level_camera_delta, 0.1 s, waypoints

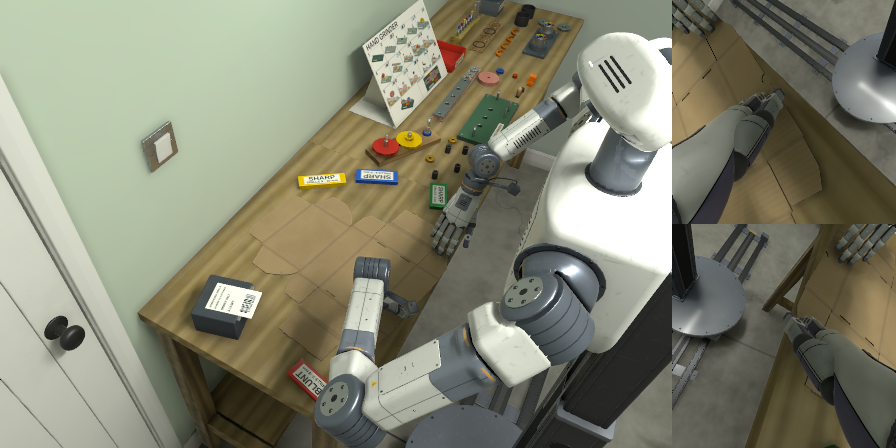R 378 1114 1026, 18 96 21, -62 28 -74, 26, tips 55 104 74, 27 143 96, 3 147 108, -18 144 97, -39 120 89. L 112 1107 704, -27 92 -27, -60 -38 -70, 31, tips 55 -104 74, 27 -143 97, 4 -156 98, -18 -145 98, -39 -121 88. Base. Camera 1136, 1 73 68, 100 -2 0

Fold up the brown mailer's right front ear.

R495530500477500519504t500500500m501508493r500500501l499503495 L496514493488498506485t500500500i500500500m498526523r500500499l500499497 B500501500
